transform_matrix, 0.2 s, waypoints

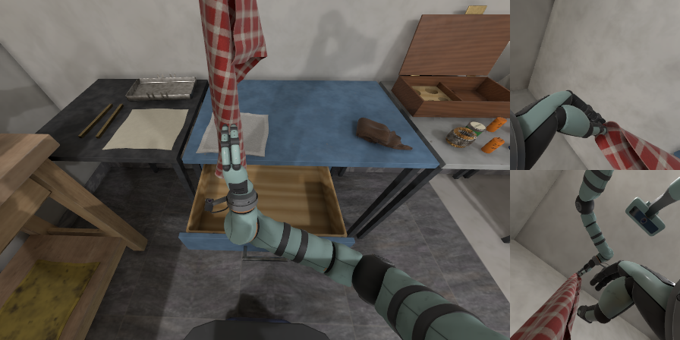R 471 63 1044, 85 13 50, -49 -9 86, 39, tips 13 13 104, 18 65 105, 3 65 105. L 587 63 1382, 70 25 -67, -63 -22 -74, 0, tips 13 -32 106, 18 -42 105, 4 -42 106. Base. Head 2 38. Camera 191 3 1285, 64 3 -77, 3 -100 -1
right matrix: -0.161 -0.495 0.854 0.471 0.987 -0.090 0.135 0.063 0.010 0.864 0.503 1.044; gripper: 0.039; thumb: 0.013 0.013 0.104; index: 0.018 0.065 0.105; middle: 0.003 0.065 0.105
left matrix: 0.334 -0.634 0.698 0.587 -0.943 -0.224 0.248 0.063 -0.001 -0.740 -0.672 1.382; gripper: 0.000; thumb: 0.013 -0.032 0.106; index: 0.018 -0.042 0.105; middle: 0.004 -0.042 0.106
base: 0.000 0.000 0.000
head: 0.036 0.663

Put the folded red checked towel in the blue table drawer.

right matrix: -0.168 -0.559 0.812 0.473 0.986 -0.100 0.135 0.070 0.006 0.823 0.568 1.054; thumb: 0.013 0.014 0.104; index: 0.018 0.064 0.105; middle: 0.003 0.066 0.105
left matrix: 0.335 -0.633 0.698 0.587 -0.942 -0.224 0.249 0.062 -0.001 -0.741 -0.671 1.382; thumb: 0.015 -0.054 0.097; index: 0.016 -0.028 0.100; middle: 0.004 -0.034 0.102
head: 0.035 0.661
